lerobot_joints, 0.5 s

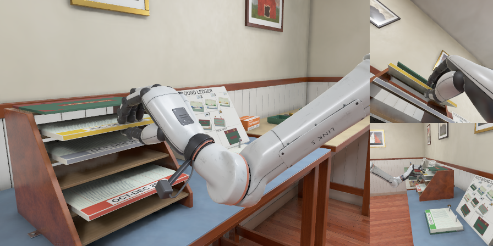R joints -45 61 65 62 -86 -8, 814 538 246, 98 10 -20, 20 3 98, 3, tips 17 40 179, 29 65 169, 7 65 165, -17 68 165, -39 81 155. Torso joints 473. Base. Camera 241 855 351, 74 -64 -18, -66 -75 -2
{"j1.pos": -45.5, "j2.pos": 60.6, "j3.pos": 65.4, "j4.pos": 61.9, "j5.pos": -85.7, "j6.pos": -8.1, "grip.pos": 2, "thumb_x.pos": 17.5, "thumb_y.pos": 40.3, "thumb_z.pos": 179.2, "index_x.pos": 28.7, "index_y.pos": 64.8, "index_z.pos": 169.5, "middle_x.pos": 6.7, "middle_y.pos": 65.1, "middle_z.pos": 164.9, "ring_x.pos": -16.5, "ring_y.pos": 67.9, "ring_z.pos": 165.5, "little_x.pos": -39.3, "little_y.pos": 80.8, "little_z.pos": 155.0, "t1.pos": 472.6, "forward.pos": 0.0, "left.pos": 0.0, "turn_left.pos": 0.0}

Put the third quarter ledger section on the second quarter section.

{"j1.pos": -51.7, "j2.pos": 53.2, "j3.pos": 84.5, "j4.pos": 73.1, "j5.pos": -109.1, "j6.pos": 6.1, "grip.pos": 0, "thumb_x.pos": 19.4, "thumb_y.pos": 67.3, "thumb_z.pos": 172.4, "index_x.pos": 28.4, "index_y.pos": 60.0, "index_z.pos": 167.0, "middle_x.pos": 7.1, "middle_y.pos": 54.0, "middle_z.pos": 157.0, "ring_x.pos": -16.7, "ring_y.pos": 68.4, "ring_z.pos": 165.6, "little_x.pos": -39.4, "little_y.pos": 81.4, "little_z.pos": 155.0, "t1.pos": 472.7, "forward.pos": 0.1, "left.pos": 0.0, "turn_left.pos": 0.0}
